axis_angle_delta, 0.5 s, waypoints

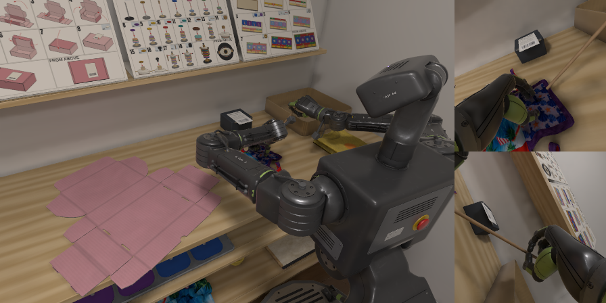R 654 -212 895, 86 -4 -51, 44 57 69, 0, tips 20 36 107, 21 52 108, 7 45 63, -10 42 56, -22 42 51. L 561 -8 779, 13 -23 -96, -96 -28 -6, 32, tips 15 -23 125, 24 -70 125, 6 -70 125, -10 -40 66, -21 -39 60. Base. Camera -291 546 1466, 75 -34 -57, -40 -91 2

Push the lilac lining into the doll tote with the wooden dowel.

right position: 0.0 0.0 0.0; rotation: -0.54 0.23 0.81 0.2; gripper: 0.1; thumb: 0.2 0.8 -0.4; index: 0.0 -0.7 -0.4; middle: 0.0 0.0 0.0; ring: 0.0 0.0 0.0; little: 0.0 0.0 0.0
left position: 0.1 0.0 -1.3; rotation: -0.83 -0.49 0.28 0.1; gripper: 3.2; thumb: 0.0 -0.1 -0.1; index: 0.0 0.0 0.0; middle: 0.0 -0.1 0.0; ring: 0.0 0.0 0.0; little: 0.0 0.0 0.0
base: 0.0 0.0 0.0
